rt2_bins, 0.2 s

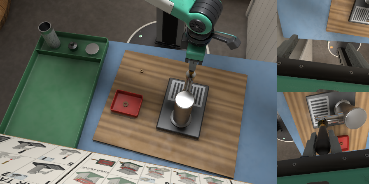R 553 209 1075, 1 0 -100, 100 4 1, 26. L 499 469 1219, 0 0 -100, 0 -100 0, 110. Camera 1019 225 1785, -41 -19 -89, -30 95 -6

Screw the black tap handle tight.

0 128 128 128 128 128 128 160 128 128 128 128 128 128 0
